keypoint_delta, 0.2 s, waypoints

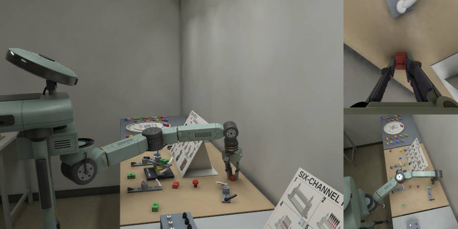R 291 601 1421, 11 98 18, -86 0 51, 23. Base. Camera 1478, 0 20 98, 100 2 0

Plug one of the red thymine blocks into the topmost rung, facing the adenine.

R500483500480500512520500488 B500500500
